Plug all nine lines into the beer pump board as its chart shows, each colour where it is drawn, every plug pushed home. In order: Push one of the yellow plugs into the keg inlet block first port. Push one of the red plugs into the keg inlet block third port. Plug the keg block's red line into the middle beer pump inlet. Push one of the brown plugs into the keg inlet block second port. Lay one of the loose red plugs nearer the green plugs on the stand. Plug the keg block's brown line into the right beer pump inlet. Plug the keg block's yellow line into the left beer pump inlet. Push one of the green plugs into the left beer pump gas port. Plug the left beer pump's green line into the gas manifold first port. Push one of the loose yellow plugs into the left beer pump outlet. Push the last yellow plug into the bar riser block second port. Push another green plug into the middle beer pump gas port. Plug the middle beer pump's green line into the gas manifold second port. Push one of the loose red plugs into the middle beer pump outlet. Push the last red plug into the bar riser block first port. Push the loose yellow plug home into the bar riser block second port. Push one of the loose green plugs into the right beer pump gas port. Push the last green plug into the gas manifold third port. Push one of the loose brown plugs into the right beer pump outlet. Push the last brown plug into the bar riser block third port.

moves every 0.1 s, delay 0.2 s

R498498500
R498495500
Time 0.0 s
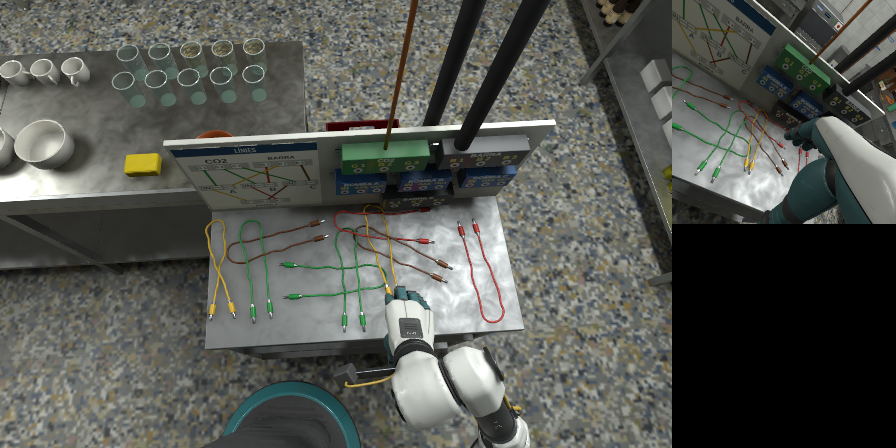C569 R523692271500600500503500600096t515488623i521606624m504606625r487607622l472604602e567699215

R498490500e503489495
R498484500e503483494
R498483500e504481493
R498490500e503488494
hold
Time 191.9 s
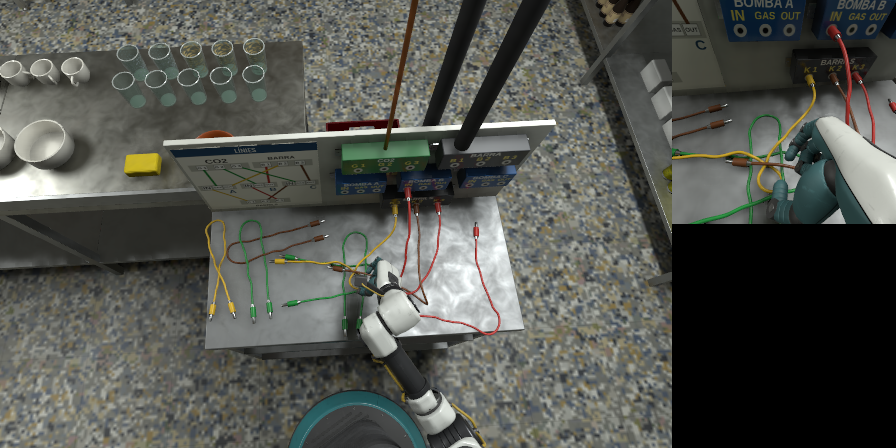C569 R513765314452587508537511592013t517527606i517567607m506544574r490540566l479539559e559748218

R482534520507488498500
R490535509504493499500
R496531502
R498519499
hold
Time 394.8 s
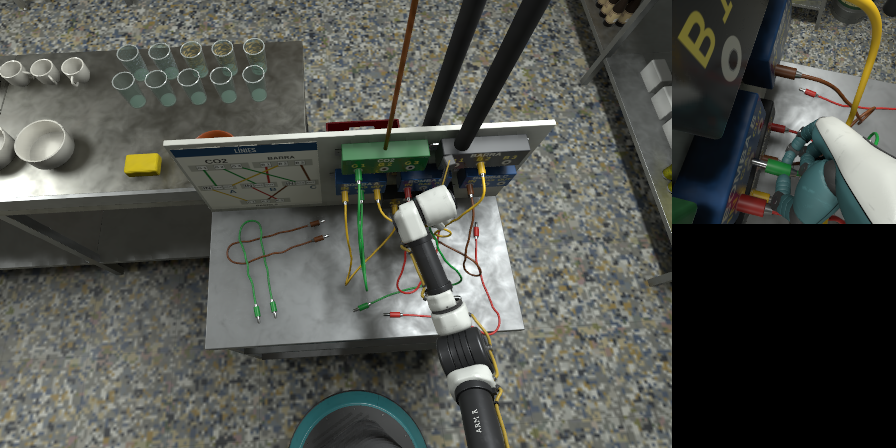C569 R553749359458579545586550494003t516534606i518558608m506545562r490543556l478542551e562721261

hold
Rt503513494i503486492
Rt503515492i503484490
Rt503511495i503488493
Rt503512495i503487493
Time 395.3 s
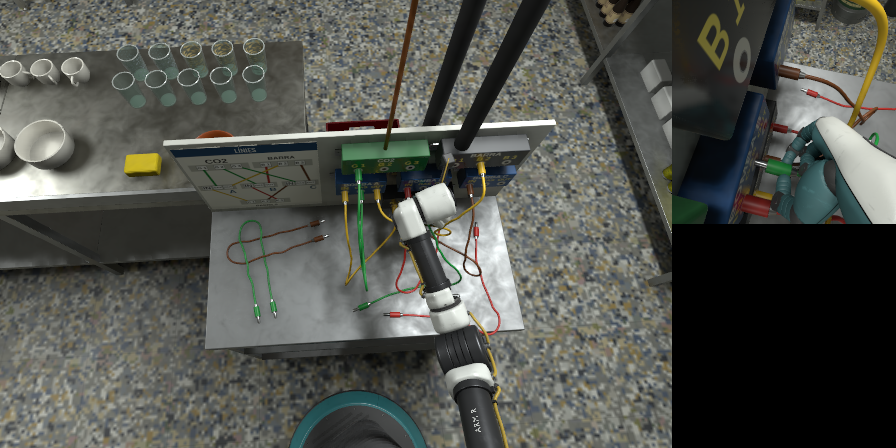C569 R553749359458579545586550494003t516534606i518558608m506545562r490543556l478542551e561720261

Rt503514493i501485491
Rt503517491i497484490
R498496500500499500500t504519490i497482488
R499496500500498500500t504518490
R501496501500498500500t504513494i502486492m500500499r500500499l500501499
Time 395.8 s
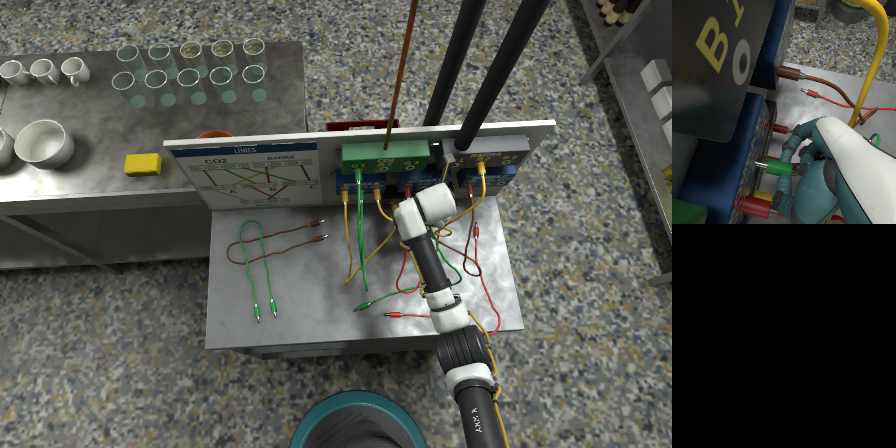C569 R553749360458579544586550494002t515535605i520558608m506545562r490543556l478542551e561720262

R501496503500498500500t504510495i502488493
R500497505500498500500t504512495i503487493
R499497507500500500500t504514493i503485491m500500501l501499501
R498496509499501500500t505516492i502482489r500500501
R496495512499503500500t505518490i500481487
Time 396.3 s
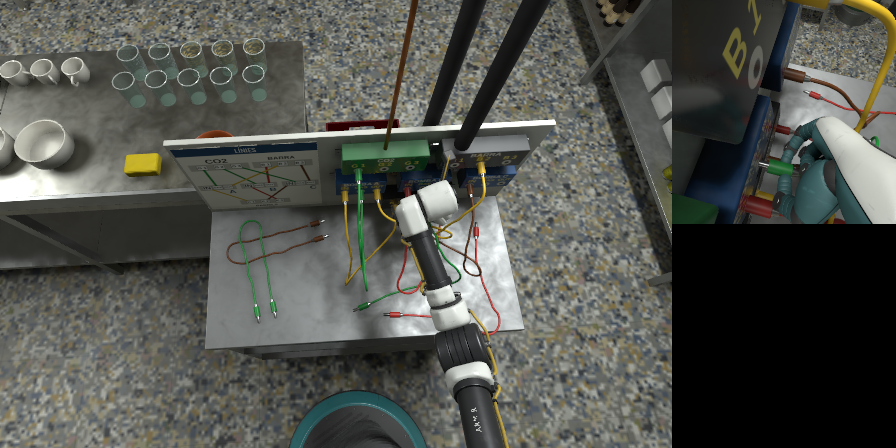C569 R554749361457579543587550496002t515535605i522558609m506545562r490543555l478542550e561718263

R496496512498503500500t506520488i503479485
R496496514499503500500t507522487i505477484
R497496514
R497497512500501500500
R497497509
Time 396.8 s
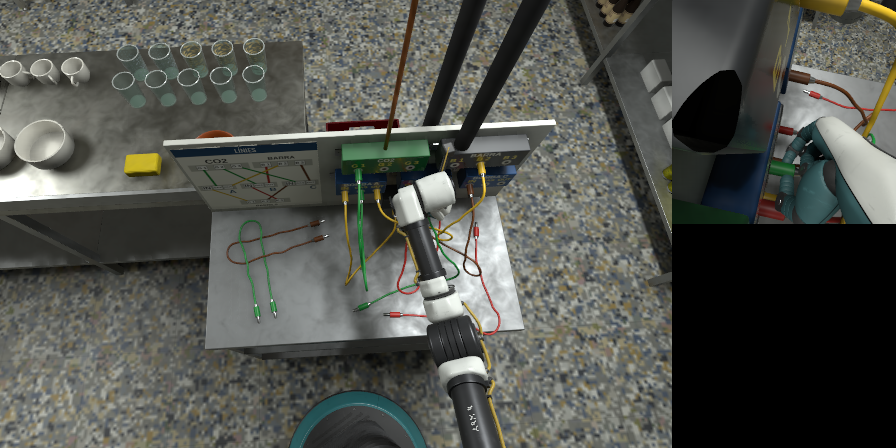C569 R553748364458581542586550490001t512536604i518559608m506545563r490543556l478542551e555712267

R498498504502498500500
R499498498503497500500
R499499497502497500500
R498498497501498500500
R498498498
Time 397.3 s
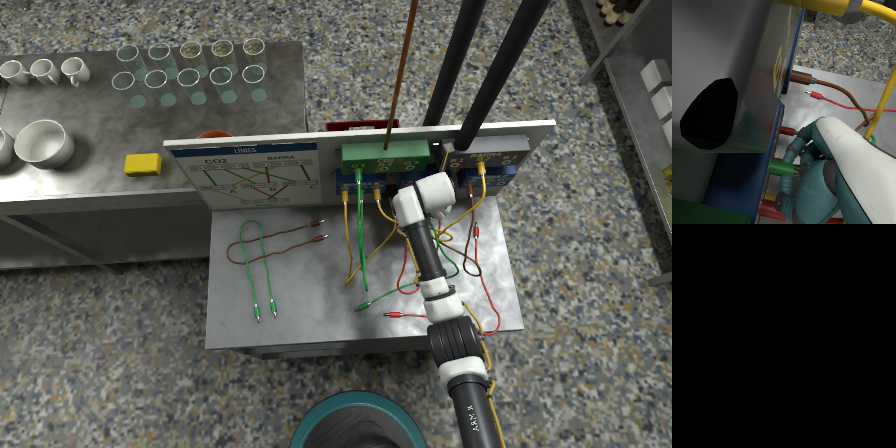C569 R553748364458580543586550493002t513535605i518558608m506545563r490543556l478542551e557715265

hold
hold
Ri505478485
Rt505514493i503485490m500499503r500499502l500499501
Rt504502499i501498497m500499506r500498506l501498505
Rt503493501i499507499m500498508l501497506
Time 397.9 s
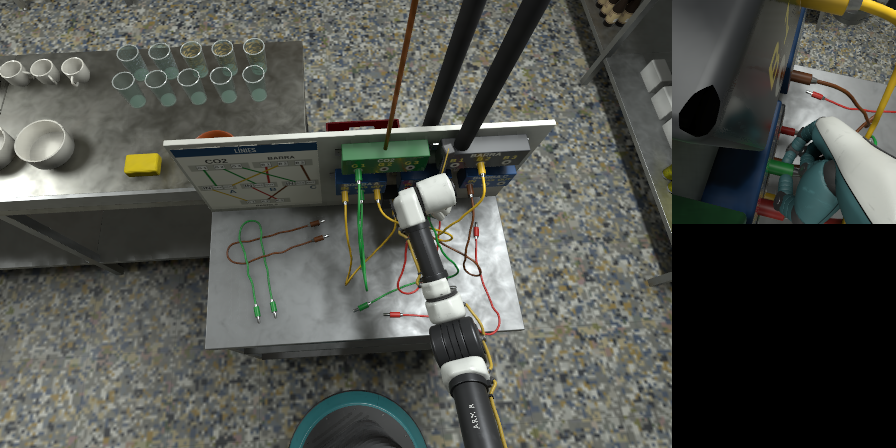C569 R553748364457580543586550493002t514535605i519559608m506545563r490543556l478541551e558716265

Rt503492502i499508500m500500506r500499504l501499506
Rt502491502i498507500m500500506r500500503
Rt501497500i499503500m500500502r500500504l500500503
Ri499500500m500500503r500500505
R502497497t499501499i500499500r500500505
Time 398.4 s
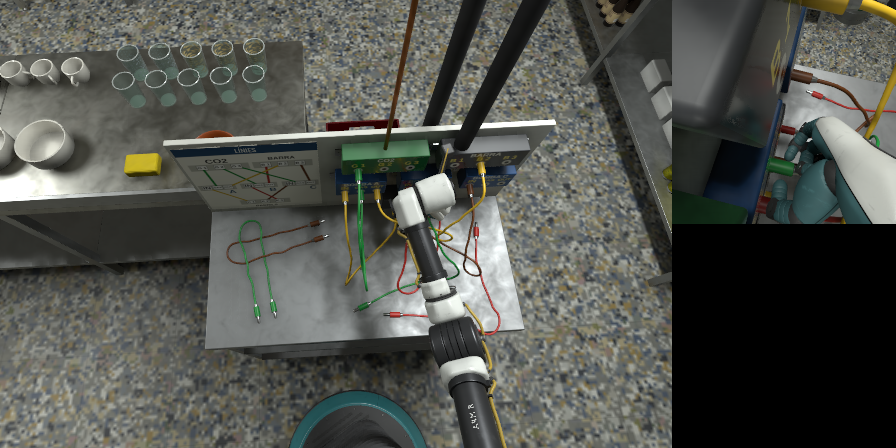C569 R553748363457580543586550494015t518526607i517568608m506543573r490541563l479539559e558716265

R509486491500501500500t499501500i500499500r500499505
R517474484501502501500
R526462474502503502500r500500499
R527458464503502503500
R516457457504499503500r500500498
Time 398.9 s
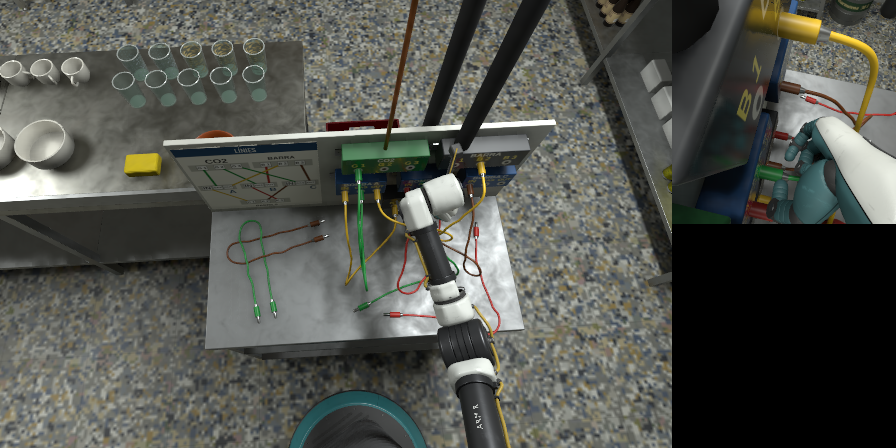C569 R559740359457579545586551492013t517527606i517567608m506544575r490540569l479539560e567717263

R498459454505494504500r500500498
R474460458506488505500
R456459465507482506500
R446458473508478507500
R444456479510476508500
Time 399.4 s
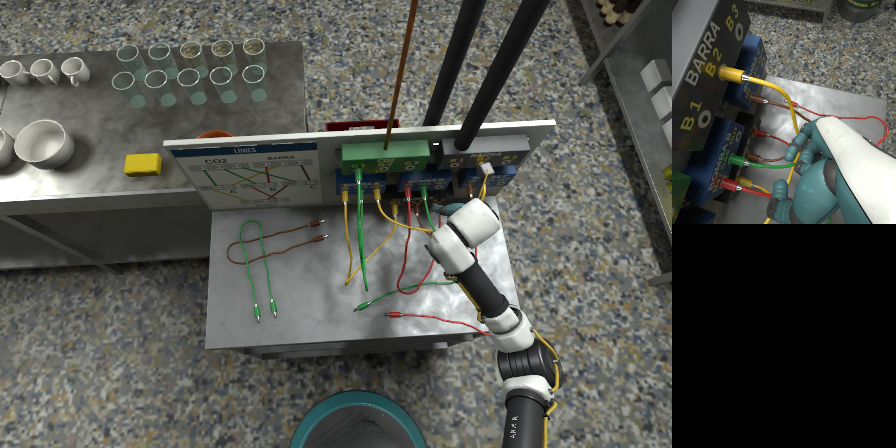C569 R555721340447571547582557507013t517528606i517567608m506544575r490540566l479539560e593713255

R445454481512474508500
R447452481513474507500
R448451478515472505500
R450452475517471503500
R454459472518470499500
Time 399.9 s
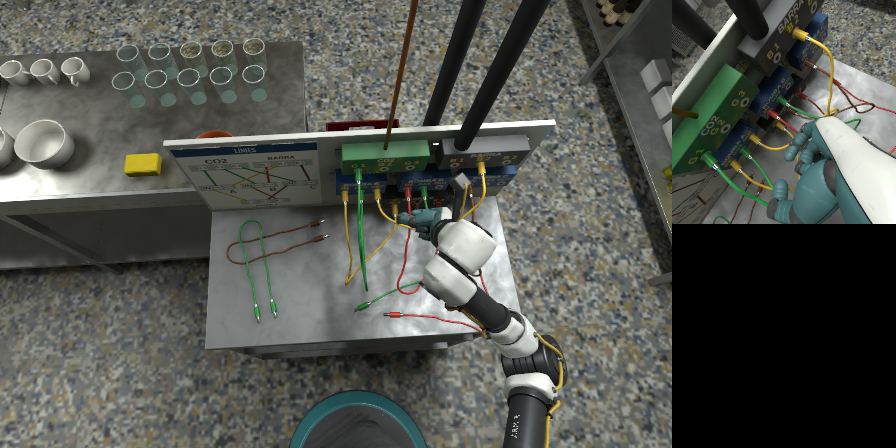C569 R529699329424556532564559550013t517527606i517567608m506544575r490540566l479539560e591712258

R460470470518471496500
R469490468517471490500
R480511469514472485500
R492535471509475480500
R503551473504479477500
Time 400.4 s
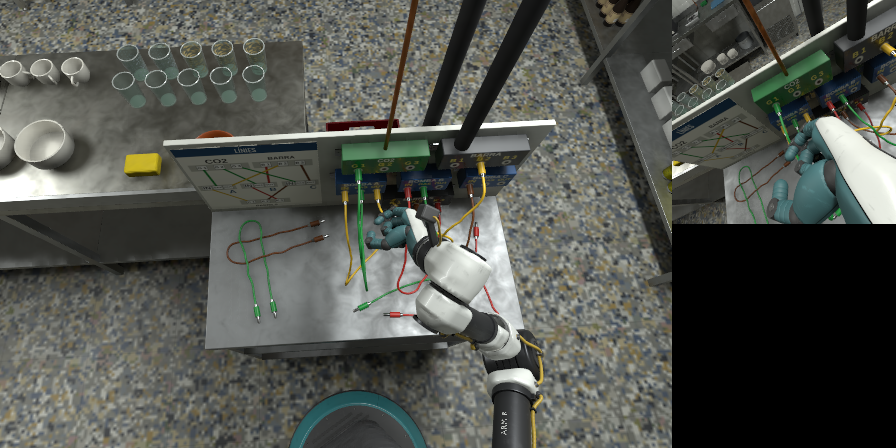C569 R512690314420560508534534588013t517527606i517567608m506544575r490540566l479539560e585715258

R511560474500482476500
R515561475498483477500
R519561475496484477500
R522560475495485478500
R524559474493484480500
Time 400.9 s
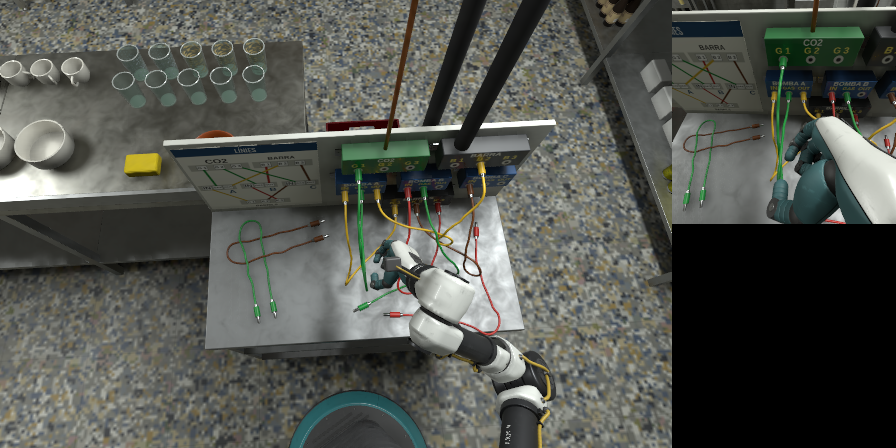C569 R519719301449585487515523596013t517527606i517567608m506544575r490540566l479539560e592723246

R525558472492483481500
R527557471491482483500
R526557471491480485500
R523559473491476489500
R516558478492473496500
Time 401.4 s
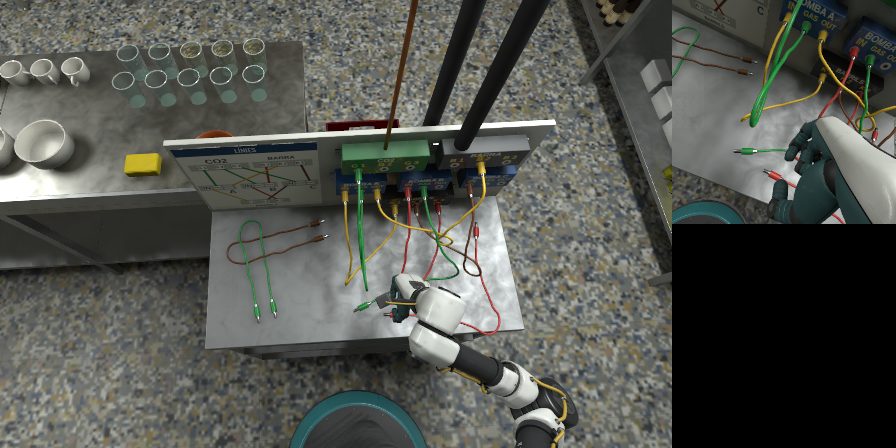C569 R534748287484593466495534594013t517527606i517567608m506544575r490540566l479539560e602725233

R501551494497473507500
R486540511503476518500
R474528529508482525500
R470519539512489527500
R470514543514495525500
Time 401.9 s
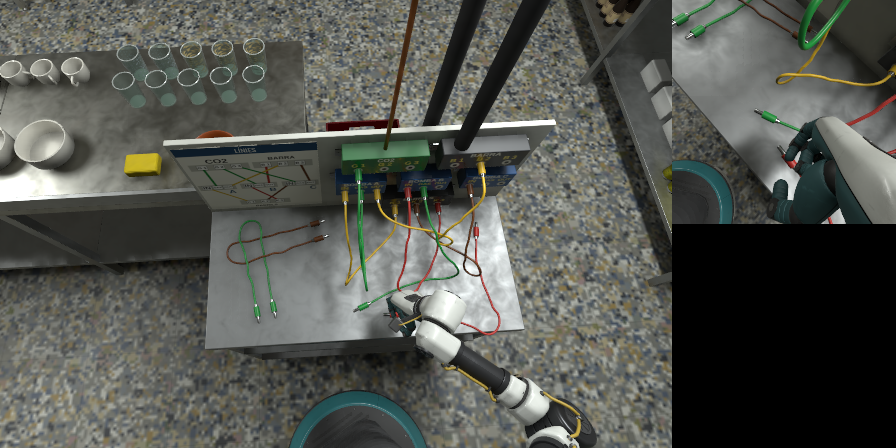C569 R534771286487590459453531583013t517527606i517567608m506544575r490540566l479539560e606726226

R475516538513499521500
R481521527509501515500
R487524515506502509500
R492516506
hold
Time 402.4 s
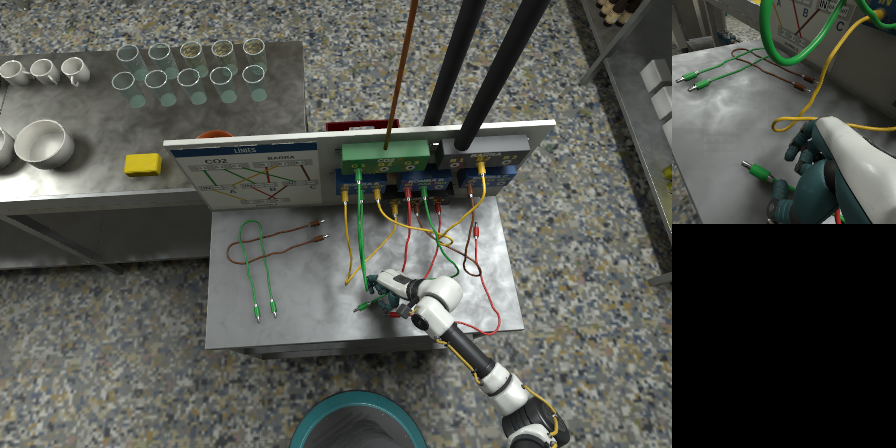C569 R522781302461588473445501583013t517527606i517567608m506544575r490540566l479539560e595734225

hold
hold
R497505496500504500500
R494512493500507499500
R492516490500509499500
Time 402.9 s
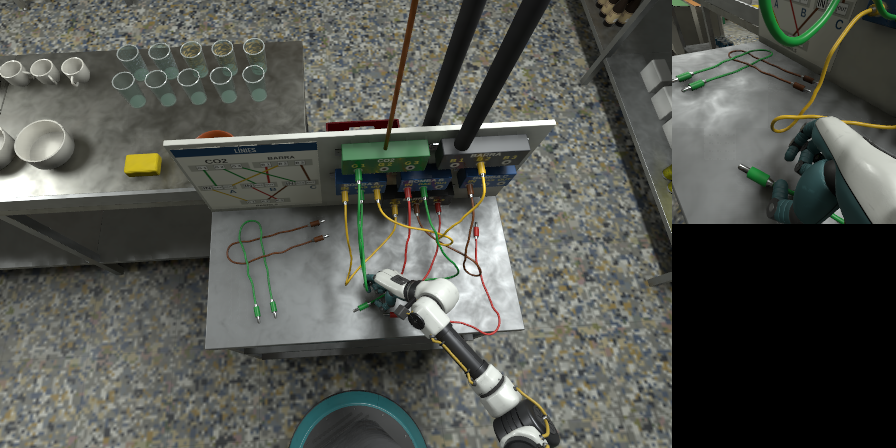C569 R521785302459588475448500585013t517527606i517567608m506544575r490540566l479539560e593736224

R492516491501509499500
R491515492
R490513494500503500500
R492508497
R494505498
